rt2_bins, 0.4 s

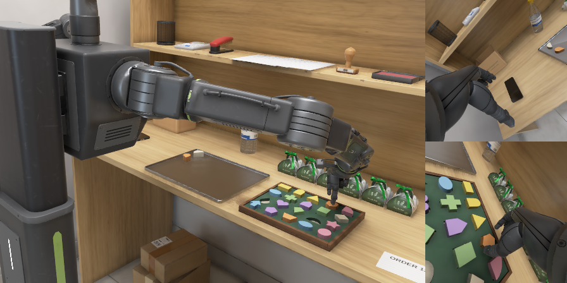R 549 -423 49, -1 0 -100, 81 59 0, 28, tips 13 11 105, 12 67 105, 5 36 61, -8 34 52, -18 32 47. L 361 413 282, 0 0 -100, -100 0 0, 81, tips 13 10 103, 18 -89 104, 3 -90 105, -11 -90 102, -24 -88 86. Base. Camera -454 -818 552, 72 61 -33, 66 -75 5

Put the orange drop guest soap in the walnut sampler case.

0 123 205 134 127 128 94 165 128 128 128 128 128 128 128 128 128 128 128 130 128 128 129 128 128 128 128 128 128 0 128 128 128 128 128 128 128 128 128 128 128 128 128 128 128 128 128 128
